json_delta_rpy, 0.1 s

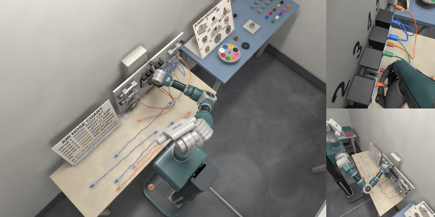R 542 -327 176, 40 41 -82, -13 -86 -50, 1, tips 15 35 106, 18 57 108, 6 46 63, -10 43 56, -22 42 51. Base. Camera -30 269 1702, 23 -31 -92, -73 -68 4

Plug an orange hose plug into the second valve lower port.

{"arm": {"rotation": {"roll": -0.1, "pitch": -0.3, "yaw": 0.5}, "grip": 0.00, "thumb": {"thumb_x": -2.7, "thumb_y": -9.9, "thumb_z": 5.4}, "index": {"index_x": -2.0, "index_y": 8.6, "index_z": 6.0}}}
